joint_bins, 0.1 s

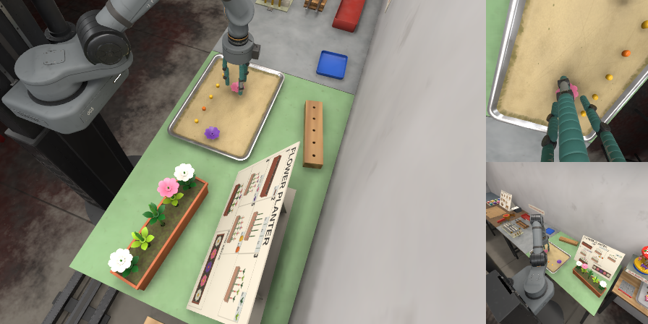R joints -39 -9 48 106 -7 30 61, 428 378 35, 0 1 -100, -36 -93 -1, 60. Torso joints 778. Base. Camera 715 -353 871, -15 45 -88, 93 37 3

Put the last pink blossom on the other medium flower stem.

128 128 130 128 128 126 128 120 128 128 128 128
